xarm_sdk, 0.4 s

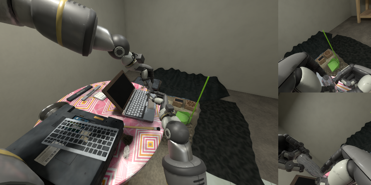R 708 126 183, 29 96 0, 96 -29 0, 5, tips 13 26 105, 13 50 105, 6 38 53, -9 36 47, -18 35 43. L 711 134 229, -9 -30 -95, -96 29 0, 7, tips 13 -25 104, 13 -51 105, 5 -37 57, -8 -34 51, -18 -33 46. Camera 369 35 461, 72 32 -61, 40 -91 0
right.set_servo_cartesian([707.8, 126.4, 182.8, -82.3, -89.9, -24.7])
right.set_gripper_position(51)
right.move_thumb(12.6, 26.4, 104.5)
right.move_index(13.1, 49.8, 105.5)
right.move_middle(5.5, 37.8, 52.6)
right.move_ring(-8.6, 36.0, 46.7)
right.move_little(-18.2, 34.9, 42.6)
left.set_servo_cartesian([711.1, 134.3, 228.7, 179.9, -18.6, -107.1])
left.set_gripper_position(73)
left.move_thumb(12.9, -24.6, 104.1)
left.move_index(13.0, -51.0, 105.0)
left.move_middle(5.3, -37.2, 57.0)
left.move_ring(-8.1, -33.8, 50.6)
left.move_little(-17.5, -33.0, 46.0)

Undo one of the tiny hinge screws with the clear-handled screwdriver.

right.set_servo_cartesian([707.9, 126.4, 182.7, -87.8, -89.8, -19.2])
right.set_gripper_position(177)
right.move_thumb(12.5, 17.1, 104.6)
right.move_index(12.1, 59.0, 105.6)
right.move_middle(5.5, 37.3, 55.6)
right.move_ring(-8.6, 35.0, 49.2)
right.move_little(-18.2, 33.9, 45.1)
left.set_servo_cartesian([710.8, 134.3, 228.9, 180.0, -18.6, -107.3])
left.set_gripper_position(0)
left.move_thumb(14.8, -41.4, 98.3)
left.move_index(15.8, -35.0, 98.8)
left.move_middle(5.4, -37.3, 53.7)
left.move_ring(-8.0, -34.7, 47.3)
left.move_little(-17.8, -34.0, 43.8)
